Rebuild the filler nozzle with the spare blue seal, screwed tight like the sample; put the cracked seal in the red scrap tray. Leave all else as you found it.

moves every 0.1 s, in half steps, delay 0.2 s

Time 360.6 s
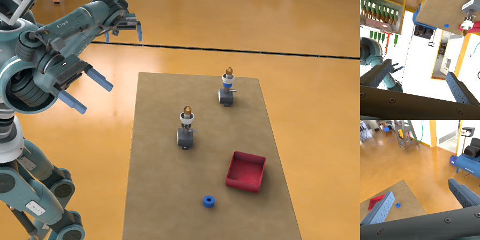C535 R457671512581541458454498411110e454651599 L464714680514524404599500515110e393742737

B514491439
B512493447
B509495462
B504497481
hold
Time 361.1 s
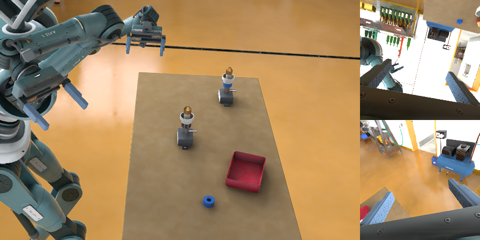C535 R441671495570541442437498422110e455651580 L482714657494524403600500494110e423742727

hold
hold
hold
hold
hold
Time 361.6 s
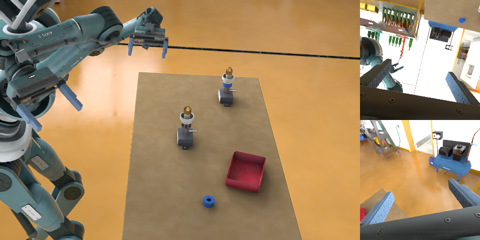C535 R440671494570541442437498423110e455651579 L482714656494524403600500494110e424742727

R498500498497504506500
R499500496492508513500
R499500496489512523500
R497498495486516528500
R495498495485518530500
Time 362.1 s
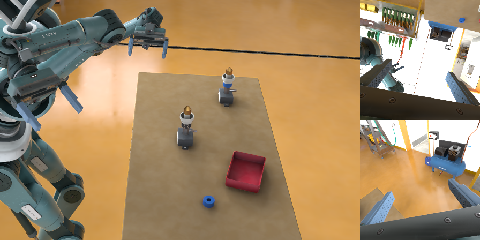C535 R439671493561545435433486428110e458656581 L482714656494524403600500494110e424742727

R495498495483518530500
R495498495483518530500
R494496497483516530500
R494496499483516530500e528572504
R494494499483518530500e533586483
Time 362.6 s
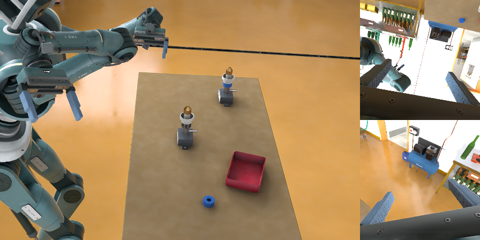C535 R438670492538548421430459441110e466673586 L482714656494524403600500494110e424742727

R496494499483518530500
R496494501483516530500
R495492503481516530500
R495490505481516530500
R495490505481516532500
